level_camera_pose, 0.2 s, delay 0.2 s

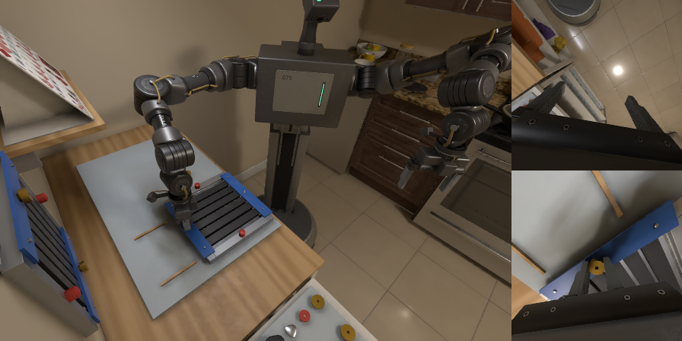R -205 713 526, 0 100 0, -30 0 95, 25. L 510 501 523, 0 100 0, 100 0 -8, 110. Base. Camera 1621, 3 66 75, 100 -4 0
R449678381500600500470500595025 L627625381500600500600500492110 B500500500

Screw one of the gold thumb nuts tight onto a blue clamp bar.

R449678381500600500558500581019 L628625381
